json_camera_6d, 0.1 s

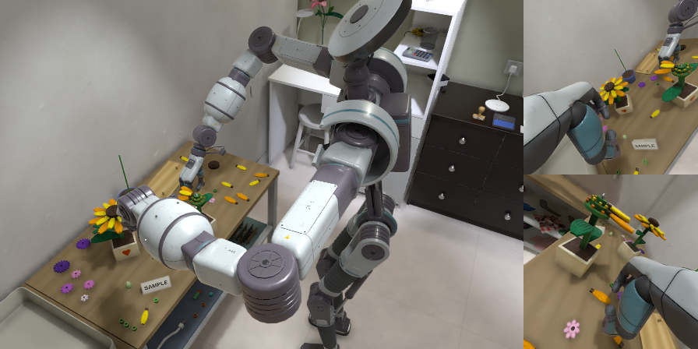R -290 79 1776, -1 78 63, -61 50 -62, 17, tips 24 32 133, 25 84 135, 9 54 92. L -377 185 1287, 0 77 64, 68 47 -57, 14, tips 24 -34 133, 26 -82 135, 9 -54 93. Base. Camera 1271, 0 -77 -64
{"right": {"position": [-0.290, 0.079, 1.776], "rotation": [0.795, 0.385, -0.468, -0.606, 0.497, -0.621], "gripper": 0.017, "thumb": [0.024, 0.032, 0.133], "index": [0.025, 0.084, 0.135], "middle": [0.009, 0.054, 0.092]}, "left": {"position": [-0.377, 0.185, 1.287], "rotation": [0.737, -0.433, 0.519, 0.676, 0.471, -0.567], "gripper": 0.014, "thumb": [0.024, -0.034, 0.133], "index": [0.026, -0.082, 0.135], "middle": [0.009, -0.054, 0.093]}, "base": [0.000, 0.000, 0.000]}

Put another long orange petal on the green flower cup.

{"right": {"position": [-0.303, 0.106, 1.774], "rotation": [0.777, 0.396, -0.489, -0.629, 0.483, -0.609], "gripper": 0.017, "thumb": [0.024, 0.031, 0.133], "index": [0.026, 0.084, 0.135], "middle": [0.009, 0.054, 0.092]}, "left": {"position": [-0.377, 0.185, 1.287], "rotation": [0.737, -0.433, 0.518, 0.676, 0.471, -0.567], "gripper": 0.014, "thumb": [0.024, -0.034, 0.133], "index": [0.026, -0.082, 0.135], "middle": [0.009, -0.054, 0.093]}, "base": [0.000, 0.000, 0.000]}
